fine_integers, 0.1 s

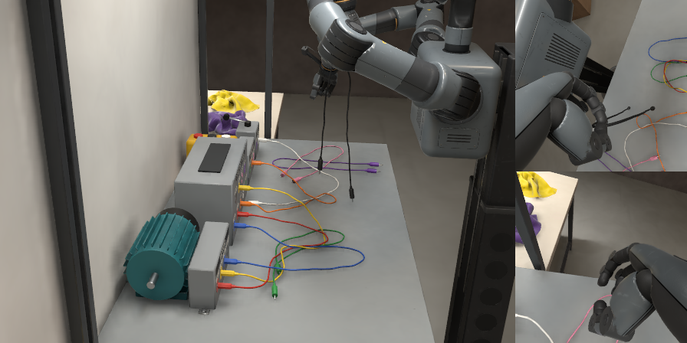R 409 -473 202, 36 5 -93, -29 -94 -17, 10, tips 17 28 107, 26 65 109, 6 44 75, -13 40 66. L 343 -39 442, 32 -32 -89, 80 -42 43, 0, tips 18 -37 109, 24 -49 109, 6 -45 63, -14 -43 57. Base. Camera 388 1640 847, 9 -91 -40, -99 -11 1
40879,-47324,20164,-29398,4903,-5346,964,1730,2807,10746,2560,6487,10868,560,4355,7505,-1314,4049,6626,34285,-3879,44238,23196,13548,1617,0,1835,-3708,10860,2406,-4880,10935,560,-4528,6308,-1360,-4329,5654,0,0,0

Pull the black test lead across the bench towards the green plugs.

40875,-47332,20160,-29397,4904,-5346,983,1768,2777,10751,2531,6485,10870,560,4363,7439,-1327,4037,6596,34270,-3854,44270,23196,13548,1618,0,1937,-4919,10162,2305,-3775,10034,560,-4526,6318,-1361,-4326,5663,4,0,-2
